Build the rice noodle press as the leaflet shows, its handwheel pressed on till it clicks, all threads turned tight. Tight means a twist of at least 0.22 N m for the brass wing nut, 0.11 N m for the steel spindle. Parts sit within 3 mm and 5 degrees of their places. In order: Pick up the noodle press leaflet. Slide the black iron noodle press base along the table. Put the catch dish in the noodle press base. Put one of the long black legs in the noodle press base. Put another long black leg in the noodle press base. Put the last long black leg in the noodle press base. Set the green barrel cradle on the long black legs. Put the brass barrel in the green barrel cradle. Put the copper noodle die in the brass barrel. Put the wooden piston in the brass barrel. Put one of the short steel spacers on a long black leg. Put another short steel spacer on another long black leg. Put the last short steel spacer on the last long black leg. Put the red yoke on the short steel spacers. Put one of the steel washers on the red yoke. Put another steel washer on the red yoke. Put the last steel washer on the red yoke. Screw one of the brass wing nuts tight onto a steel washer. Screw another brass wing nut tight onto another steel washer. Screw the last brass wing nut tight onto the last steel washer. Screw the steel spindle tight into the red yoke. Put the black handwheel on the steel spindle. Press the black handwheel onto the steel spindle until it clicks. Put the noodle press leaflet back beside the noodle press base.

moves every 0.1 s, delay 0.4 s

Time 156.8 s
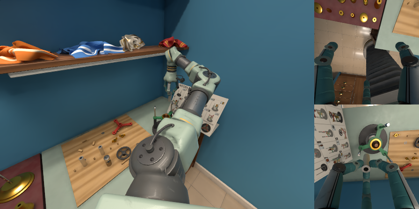C532 R523583420500600499401500484016t500483646i513508645m486507645e549541356 L393577245500600500511500599142t500582647i571459647m429459647e403525175 E416532

hold
R500498499
hold
hold
hold
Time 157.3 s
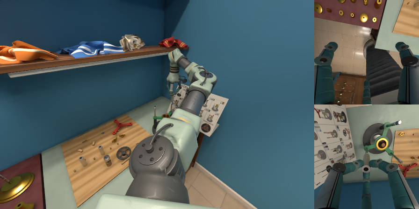C532 R527585423500600500401500485016t500483646i513508645m486507645e547542357 L393577245500600500511500599142t500582647i571459647m429459647e403525175 E416532

hold
hold
R501498497
Rt500512494i488492493m513493492
hold
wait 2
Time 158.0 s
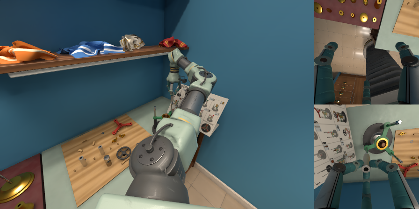C532 R527585423500600500401500485016t500483646i513508645m486507645e547542358 L393577245500600500511500599142t500582647i571459647m429459647e403525175 E416532

R501500499
R501503500
R501504500
R501505500
R501504499
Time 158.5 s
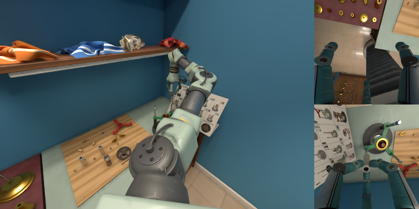C532 R527585423500600500401500485016t500483646i514508645m487508645e547542357 L393577245500600500511500599142t500582647i571459647m429459647e403525175 E416532

R501504498
R501504498
R501504498e498509503
Rm512492493e498508502
hold
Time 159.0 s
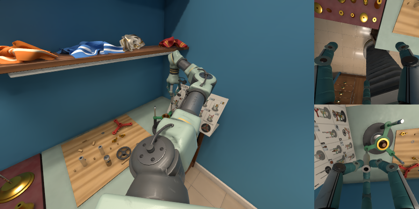C532 R527588424500600500401500485016t500483646i514508645m487508645e547543358 L393577245500600500511500599142t500582647i571459647m429459647e403525175 E416532

hold
hold
R500503499
R500509499
R500515499
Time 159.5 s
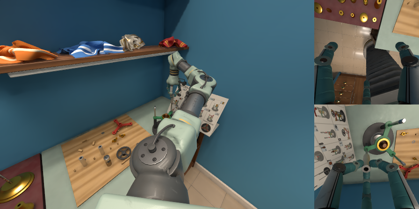C532 R527590424500600500401500485016t500483646i514508645m487507645e548546358 L393577245500600500511500599142t500582647i571459647m429459647e403525175 E416532

R501520499
R501527498
R501533498
R501535498
R501533499
R501526499
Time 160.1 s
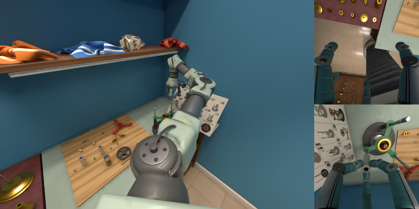C532 R526594424500600500401500485016t500484646i514508645m487508645e548549358 L393577245500600500511500599142t500582647i571459647m429459647e403525175 E416532

R501519499
R501510499
hold
hold
hold
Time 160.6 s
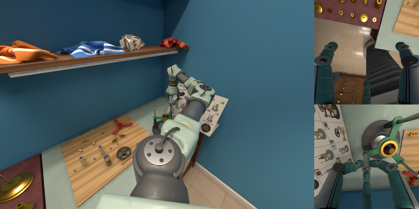C532 R526608424500600500401500485016t500484646i514508645m487508645e550558357 L393577245500600500511500599142t500582647i571459647m429459647e403525175 E416532

Rt500506497i494496497m506495497
Rt500499500i499500500m501500500
Rt500499500i501501500m499501500
Rt500498500i502501500m498501500
Rt500497500i503502500m497502500
Rt500497500m497502500
Ri502501500m497502500
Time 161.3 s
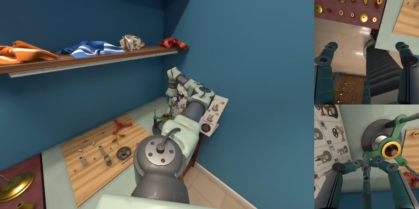C532 R527611424500600500401500485018t500482646i515508646m486508646e550559358 L393577245500600500511500599142t500582647i571459647m429459647e403525175 E416532

Rt500498500i502501500m497501500
R501492498t500498501i502501501m497501501
R501480498i502501501
R501467498t500495501i504503501m496502501e496485502
R500458498t500496500m496502500e494479503
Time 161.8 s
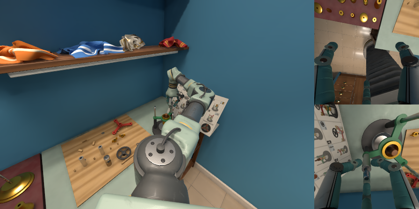C532 R526611424500600500401500485026t500479646i518510646m482511646e550559357 L393577245500600500511500599142t500582647i571459647m429459647e403525175 E416532

R495459495i503502500e494479503
R487466490
R474478481500498500500
R459488471500495500500
R447496463500491500500
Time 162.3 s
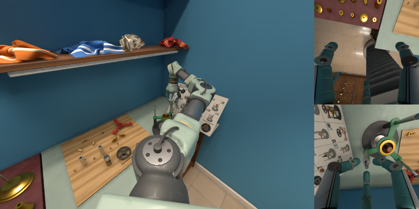C532 R526601423500600500401500485036t500473647i522513647m478513646e550555358 L393576245500600500511500599142t500582647i571459647m429459647e403525175 E416532

R438502457500488501500
R434507455500486501500e488516509
R433511454499485501500
R433514455499485500500
R433516456499484500500
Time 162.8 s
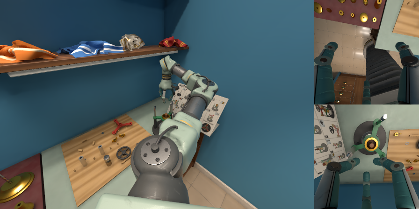C532 R512594414501600500402501479038t500473647i523514647m477513646e550550357 L393576245500600500511500599142t500582647i571459647m429459647e403525175 E416532

R433518456500483501500
R434519455500483501500
R434519455500483501500
R434519456499483500500
R434520457499484501500
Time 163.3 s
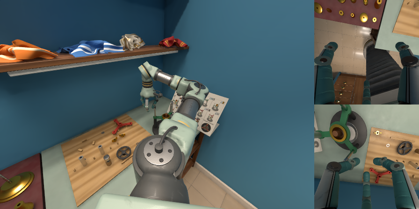C532 R483599396501600500409501458038t500473647i523514647m477513646e544556361 L393576245500600500511500599142t500582647i571459647m429459647e403525175 E416532

R434521457499484501500
R435523456500485501500
R435524457500485501500
R437525458500486501500e432493505
R439526460500487500500e431492501 Le499500502
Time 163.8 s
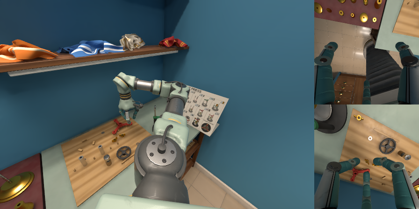C532 R457607379501600500421501439038t500473647i523514647m477513646e526559369 L393576245500600500511500599142t500582647i571459647m429459647e403525175 E416532

R445527463500490501500
R454527469500494501500
R467525477500497501500
R480522485
R490516492
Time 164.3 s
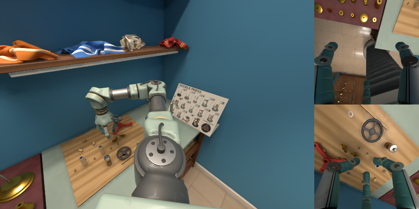C532 R427621360501600500437500422038t500473647i523514647m477513646e499557372 L393577245500600500511500599142t500582647i571459647m429459647e403525175 E416532

R497509497
hold
hold
hold
R501508499
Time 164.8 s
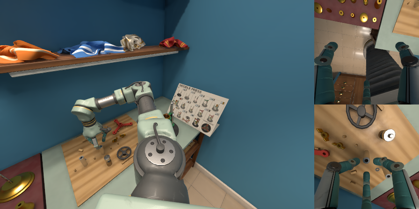C532 R416630353501600500440500420038t500473647i523514647m477513646e483558371 L394577245500600500511500599142t500582647i571459647m429459647e404525176 E416532

R501518499
R502524499
R501522499
R501513499
hold
hold
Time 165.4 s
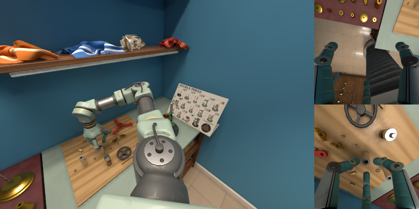C532 R415634353500600500440500420038t500473647i523514647m477513646e482559370 L394577245500600500511500599142t500582647i571459647m429459647e403525176 E416532

R501498499t500504500i496498500m503498500
Rt500512500i490494500m510495500
Rm510495500
Rt500504498i495497497m505497498
Rt500508496i489493494m511494495
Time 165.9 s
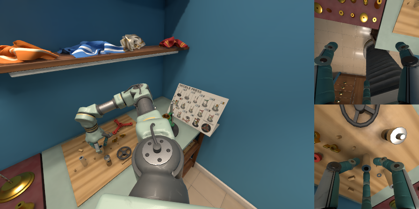C532 R415640353500600500440500420038t500473647i523514647m477513646e481561370 L394577245500600500511500599142t500582647i571459647m429459647e404525175 E416532

Rt500513494i484491491m515491492
R501497499
R501492498i485491492
R501486498
R501479499m514493492
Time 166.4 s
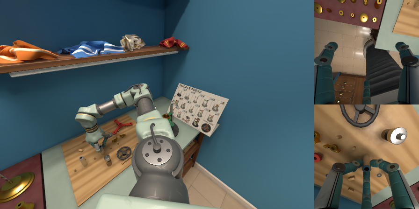C532 R415640353500600500440500420018t500483646i514508645m485508645e481561370 L394577245500600500511500599142t500582647i571459647m429459647e404525175 E416532

R501476499
R501480499
hold
hold
hold
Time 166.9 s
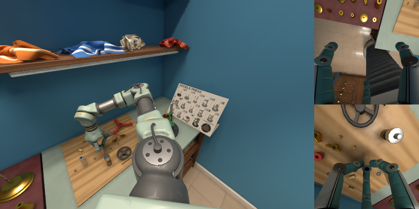C532 R415637353500600500440500420015t500485646i514508646m486507646e482560370 L394577245500600500511500599142t500582647i571459647m429459647e404525175 E416532

hold
R509488502
R518477505500499500500
R535466511500496500500
R550462515500492500500
R563460519500488500500
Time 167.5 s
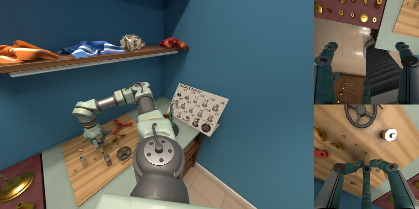C532 R415632353500600500440500420015t500485646i514508646m486507645e482559370 L394577245500600500511500599142t500582647i571459647m429459647e404525175 E416532

R569460521500485500500
R571461522500483500500
R572462523500482499500e568510490
R573463523500481499500i486490492e565509486
R573464523500480499500
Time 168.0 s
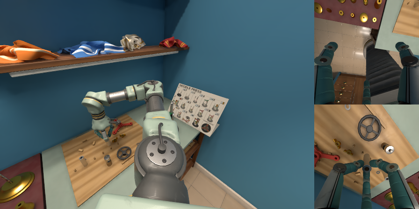C532 R430621358500600500446500416015t500485646i514508646m486507645e499557372 L394577245500600500511500599142t500582647i571459647m429459647e404525175 E416532

R574464523500479499500
R574464523500479499500
R575465524500479499500
R575465524501480500500e555475467
R575467524501480500500
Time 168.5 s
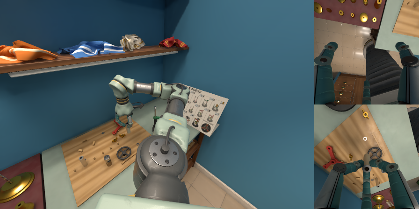C532 R457607367499600500467500406015t500484646i514508646m487508645e529561368 L393577245500600500511500599142t500582647i571459647m429459647e403525175 E416532

R574468523501480500500
R573471523500481499500
R569475522500483499500e531470466
R561482519500487499500
R551490516501491500500
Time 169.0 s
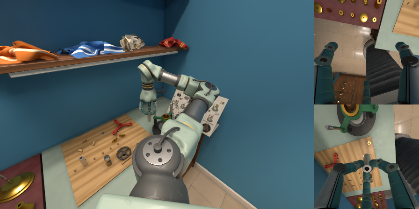C532 R491591378499600500499500400015t500484646i514508646m487508645e554553354 L393577245500600500511500599142t500582647i571459647m429459647e403525175 E416532

R536500511
R523508506
R511508502
hold
hold
